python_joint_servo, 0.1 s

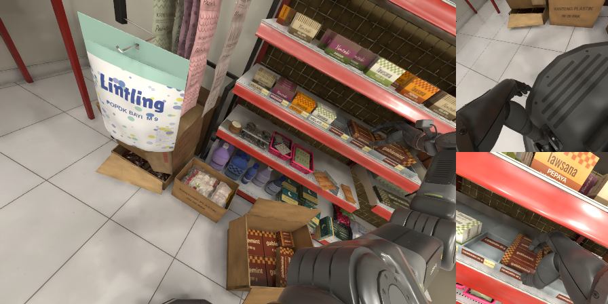R joints -49 60 123 49 80 -62 -12, 137 -921 825, 38 -24 -89, 35 -86 38, 53, tips 15 13 124, 24 80 125, 6 82 126, -10 40 65, -21 39 59. L joints -26 14 -14 122 10 -47 2, 170 131 305, -35 -13 -93, -91 28 31, 96, tips 15 12 123, 21 -106 124, 4 -106 125, -13 -107 122, -28 -104 102. Torso joints 26. Base. Head -48 29. Camera 286 -70 1048, 30 -65 -70, -66 -67 34
right.servo_j([-0.856, 1.049, 2.150, 0.857, 1.402, -1.087, -0.214])
right.gripper.move(0.053)
right.move_thumb(0.015, 0.013, 0.124)
right.move_index(0.024, 0.080, 0.125)
right.move_middle(0.006, 0.082, 0.126)
right.move_ring(-0.010, 0.040, 0.065)
right.move_little(-0.021, 0.039, 0.059)
left.servo_j([-0.453, 0.246, -0.243, 2.123, 0.168, -0.823, 0.043])
left.gripper.move(0.096)
left.move_thumb(0.015, 0.012, 0.123)
left.move_index(0.021, -0.106, 0.124)
left.move_middle(0.004, -0.106, 0.125)
left.move_ring(-0.013, -0.107, 0.122)
left.move_little(-0.028, -0.104, 0.102)
torso.move(0.026)
base.move(0.000, 0.000, 0.000)
head.move(-0.839, 0.498)

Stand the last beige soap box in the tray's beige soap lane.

right.servo_j([-0.836, 1.003, 2.131, 0.938, 1.398, -1.103, -0.175])
right.move_thumb(0.015, 0.012, 0.125)
right.move_middle(0.007, 0.080, 0.125)
right.move_ring(-0.010, 0.041, 0.066)
